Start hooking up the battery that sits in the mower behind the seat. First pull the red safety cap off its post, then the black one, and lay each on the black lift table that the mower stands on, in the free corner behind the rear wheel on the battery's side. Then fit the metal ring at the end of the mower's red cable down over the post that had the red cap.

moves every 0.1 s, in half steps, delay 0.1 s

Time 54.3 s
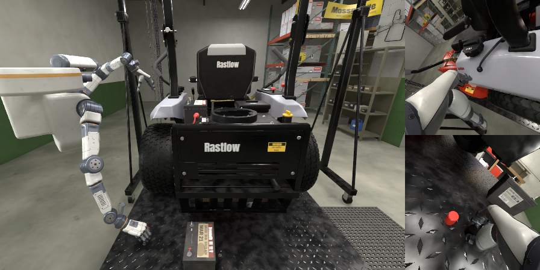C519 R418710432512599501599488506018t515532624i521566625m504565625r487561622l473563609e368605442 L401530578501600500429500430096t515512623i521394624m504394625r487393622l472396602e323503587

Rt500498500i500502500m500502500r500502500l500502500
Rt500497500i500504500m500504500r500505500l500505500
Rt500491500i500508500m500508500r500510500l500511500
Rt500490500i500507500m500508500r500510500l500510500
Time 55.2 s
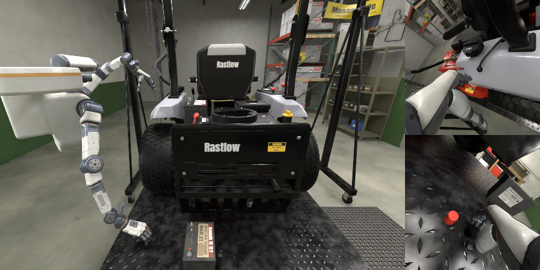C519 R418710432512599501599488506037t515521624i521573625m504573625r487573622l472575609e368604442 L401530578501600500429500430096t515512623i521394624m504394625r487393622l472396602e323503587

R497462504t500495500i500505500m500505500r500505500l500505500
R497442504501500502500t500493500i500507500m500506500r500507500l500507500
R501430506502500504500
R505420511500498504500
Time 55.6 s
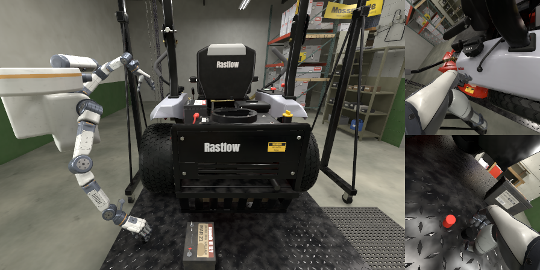C519 R418700432511599501599489506048t515515624i521579625m504579625r487579622l472581609e355596431 L401530578501600500429500430096t515512623i521394624m504394625r487393622l472396602e323503587

R512406516501496506500
R513396518502494508500
R514392520500494509500e462452471
R514394520498494510500
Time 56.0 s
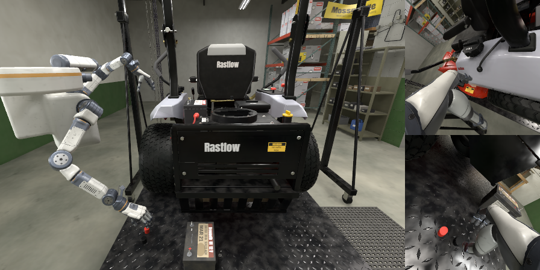C519 R420680434506600500599494509051t515514624i521580625m504580625r487581622l472583609e343587425 L401530578501600500429500430096t515512623i521394624m504394625r487393622l472396602e323503587

R514394520499494512500
R513396518501494513500
R516394519501496513500e511446466
R514396520499496512500e501470484
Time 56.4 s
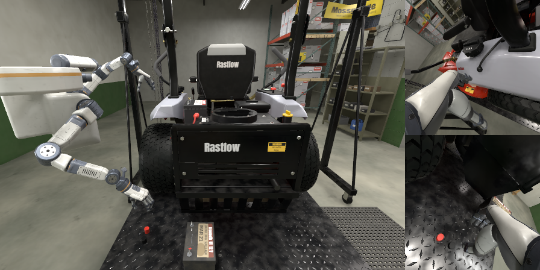C519 R423656438498600499599503513051t515514624i521580625m504580625r487581622l472583609e343575417 L401530578501600500429500430096t515512623i521394624m504394625r487393622l472396602e323503587

R513396518499494512500e499488494
R512396516500494509500e505496497
R514396516500496509500e512510501
R515396517499496507500e522524505
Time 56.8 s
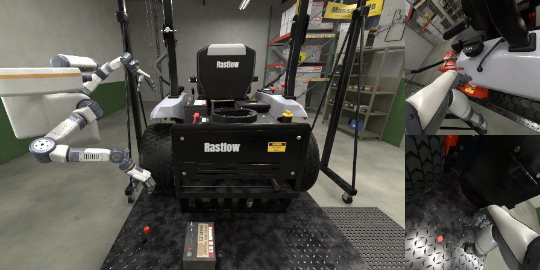C519 R425633442490600498598510516051t515514624i521580625m504580625r487581622l472583609e344574417 L401530578501600500429500430096t515512623i521394624m504394625r487393622l472396602e323503587

R515394517e531534510
R514392516e543530506
R513394514e561522502
R513394514e570504494
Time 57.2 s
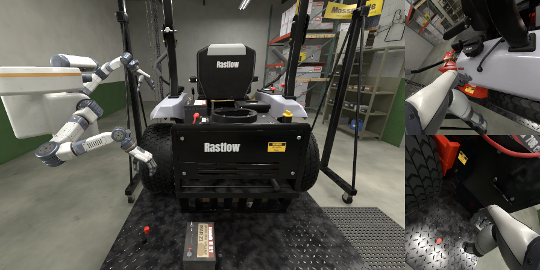C519 R428610445488599498598512518051t515514624i521580625m504580625r487581622l472583609e352580418 L401530578501600500429500430096t515512623i521394624m504394625r487393622l472396602e323503587

R513394514499502498500e573480486
R514394516498504496500e574468483
R515396517500506491500e569466487
R517396518502508486500
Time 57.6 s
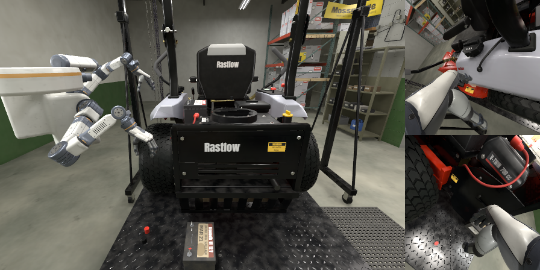C519 R431587449491600498598509516051t515514624i521580625m504580625r487581622l472583609e368575415 L401530578501600500429500430096t515512623i521394624m504394625r487393622l472396602e323502587

R522398518503510483500
R529400520502510481500
R539404522502508481500
R548410526501508484500
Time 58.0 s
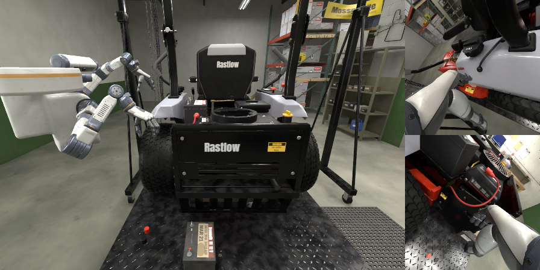C519 R436564453505600500599495509051t515514624i521580625m504580625r487581622l472583609e383565415 L401530578501600500429500430096t515512623i521394624m504394625r487393622l472396602e323502587

R559416527500508491500
R569422529500508496500
R579432531500508500500
R585442531500510504500
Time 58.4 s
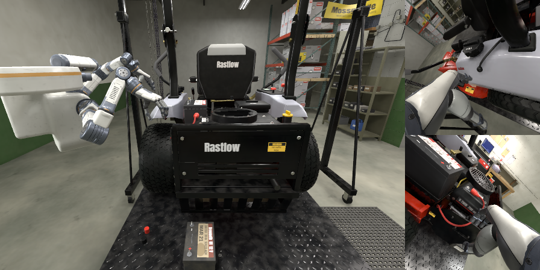C519 R450546460510599501599490503051t515514624i521580625m504580625r487581622l472583609e401551422 L401530578501600500429500430096t515512623i521394624m504394625r487393622l472396602e323502587

R594454531499512507500
R599466531498512505500
R605476530498512505500e541436558
R601486528498512505500
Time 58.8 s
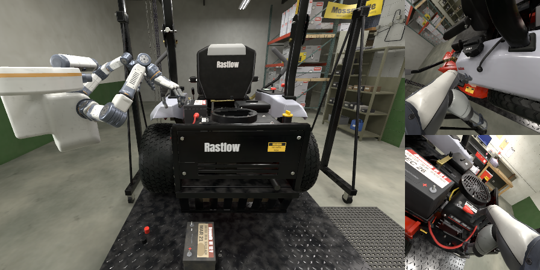C519 R470537467504600500600496496051t515514624i521580625m504580625r487581622l472583609e413538435 L401530578501600500429500430096t515512623i521394624m504394625r487393622l472396602e323503587

R601488523499512503500
R587496521499510503500
R564502514
R539502508
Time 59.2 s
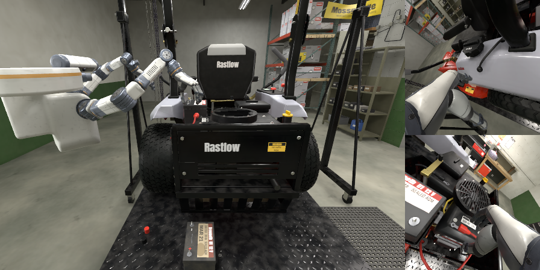C519 R489535472499600500599501488051t515514624i521580625m504580625r487581622l472583609e418526448 L401530578501600500429500430096t515512623i521394624m504394625r487393622l472396602e323503587

R518502500
hold
hold
hold
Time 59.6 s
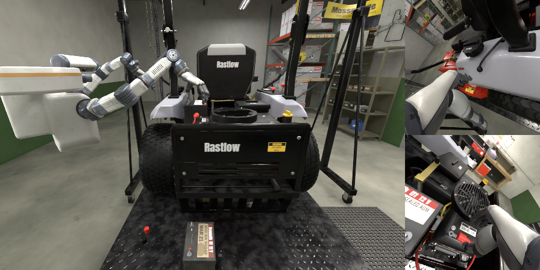C519 R492536473500600500599500488051t515514624i521580625m504580625r487581622l472583609e419525449 L401530578501600500429500430096t515512623i521394624m504394625r487393622l472396602e323503587

R500500500500502500500
R500500500
hold
hold
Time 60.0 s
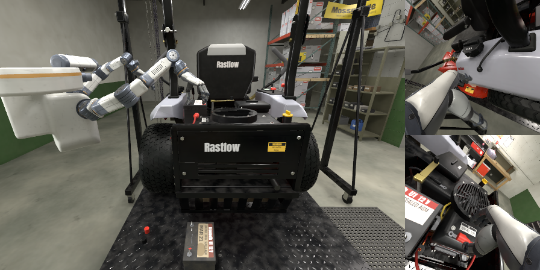C519 R492536473500600500599500487051t515514624i521580625m504580625r487581622l472583609e419525449 L401530578501600500429500430096t515512623i521394624m504394625r487393622l472396602e323503587

R495520498500498500500
R492540497t500504500i500496500m500496500r500496500l500496500
R491558495500498500500t501509500m500498500
R492562497503498501500t500505500i500496500m500496500r500496500l500496500
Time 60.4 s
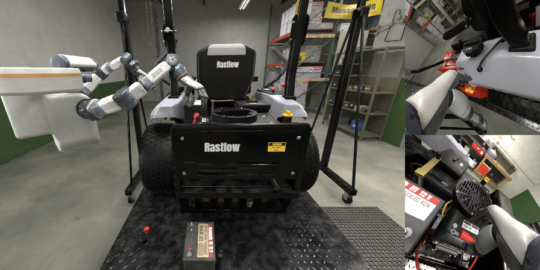C519 R491543472500600499599500488045t515517624i521577625m504577625r487578622l472580609e418530444 L401530578501600500429500430096t515512623i521394624m504394625r487393622l472396602e323503587

R495550498503498501500t500507500i500496500r500497500l500497500
R497532499t501516497i500490498m500494499
R498516501t500502500i500497500m500499500l500499500
Rt499493501i500502501
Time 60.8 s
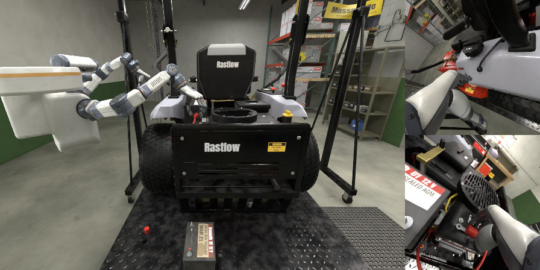C519 R490551472500600500599500489027t516529623i521570625m504573625r487575622l472577609e416535440 L401530578501600500429500430096t515512623i521394624m504394625r487393622l472396602e323503587

Ri500505501
Rt500504500i500494500m500495500r500494500l500494500
Rt500512500i500487500m500489500r500488500l500488500
Rt500512500m500488500r500488500l500488500
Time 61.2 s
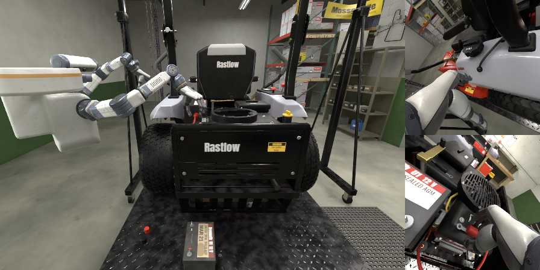C519 R490551472500600500599500489026t515527624i521567626m504569625r487569622l472570609e416535440 L401530578501600500429500430096t515512623i521394624m504394625r487393622l472396602e323503587

Rt500504500m500495500r500495500l500495500
Rt501507498i500494498m500499499r500494500l500495500
Rt502522493i499488496m501496498
R500498500t504533486i499482493m501493497
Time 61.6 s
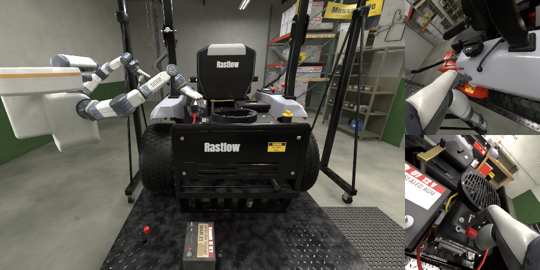C519 R490551472500600500599500489020t515529625i521563626m504565625r487561622l472562609e417535440 L401530578501600500429500430096t515512623i521394624m504394625r487393622l472396602e323503587

R500482500t504531487r501495498
R500466500i499481493m500491497r501494498l500498500
R500460500t503528489
R500462500t502527489m500492497r500496498
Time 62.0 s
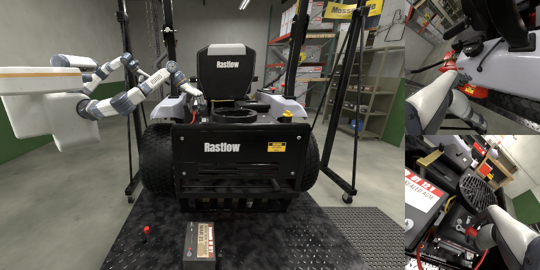C519 R490545472500600501599500489018t516531624i521564626m504564625r488559622l472560609e417532442 L401530578501600500429500430096t515512623i521394624m504394625r487393622l472396602e323503587

R500476500t501525490i499483494m500494497r500497499
Rt500523492i499484495m500495498r500498499
Rt500521492i499485495
Rt500520493
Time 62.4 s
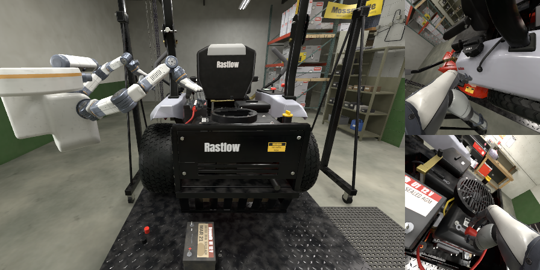C519 R490542472500600501599500489018t516531624i521564626m504564625r487559621l472559609e417530444 L401530578501600500429500430096t515512623i521394624m504394625r487393622l472396602e323503587

Rt499519494i499486496
Rr500499500
hold
hold
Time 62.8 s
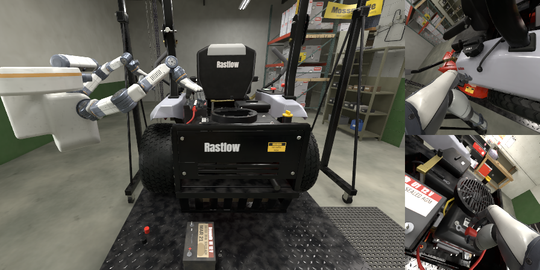C519 R490542472500600501599500489019t515530625i521563626m504564625r487559622l472559609e417530443 L401530578501600500429500430096t515512623i521394624m504394625r487393622l472396602e323503587

Rt501519494i500488496m500496499
R499490503t501518494
R495474509499500498500
R490460520498500496500
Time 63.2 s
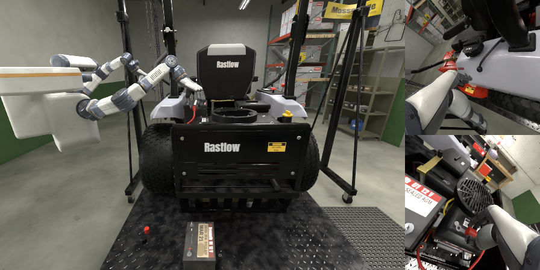C519 R490540473500600501599500490019t514530624i522563626m504564625r487559622l472559609e417529444 L401530578501600500429500430096t515512623i521394624m504394625r487393622l472396602e323503587

R484452532497500495500
R477452544499500494500
R471464556499500494500
R469478561499500494500
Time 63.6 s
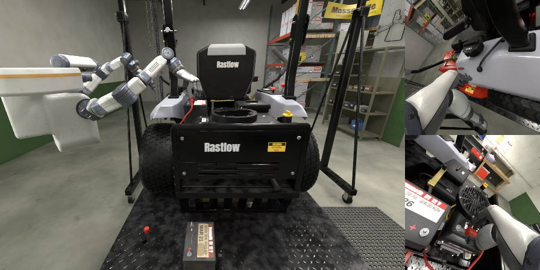C519 R485530482505600500599495489019t514530624i522563626m504564625r487559622l472559609e418523448 L401530578501600500429500430096t515512623i521394624m504394625r487393622l472396602e323503587

R468492564
R471502556499500498500
R478510541
R488514526
